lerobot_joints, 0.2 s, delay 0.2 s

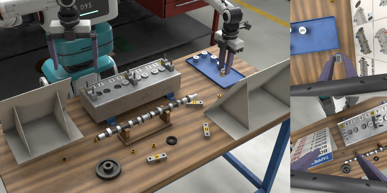R joints 121 41 -93 112 -62 97 -78, 372 -153 295, 0 0 -100, 50 87 0, 128. L joints 92 67 -95 79 91 -87 -77, 488 476 113, 0 1 -100, 100 1 0, 29. Torso joints 377. Base. Camera 1396 -513 995, -66 42 -62, 54 84 0
{"right_j1.pos": 120.8, "right_j2.pos": 41.1, "right_j3.pos": -93.1, "right_j4.pos": 111.9, "right_j5.pos": -62.1, "right_j6.pos": 97.1, "right_j7.pos": -78.3, "right_grip.pos": 100, "left_j1.pos": 92.3, "left_j2.pos": 67.0, "left_j3.pos": -94.9, "left_j4.pos": 79.4, "left_j5.pos": 91.0, "left_j6.pos": -87.3, "left_j7.pos": -77.1, "left_grip.pos": 23, "t1.pos": 376.6, "forward.pos": 0.0, "left.pos": 0.0, "turn_left.pos": 0.0}

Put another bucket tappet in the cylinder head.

{"right_j1.pos": 121.0, "right_j2.pos": 41.1, "right_j3.pos": -92.9, "right_j4.pos": 111.7, "right_j5.pos": -61.9, "right_j6.pos": 97.4, "right_j7.pos": -78.4, "right_grip.pos": 100, "left_j1.pos": 96.9, "left_j2.pos": 56.4, "left_j3.pos": -92.9, "left_j4.pos": 83.5, "left_j5.pos": 93.4, "left_j6.pos": -93.2, "left_j7.pos": -62.3, "left_grip.pos": 0, "t1.pos": 373.8, "forward.pos": 0.0, "left.pos": 0.0, "turn_left.pos": 0.0}
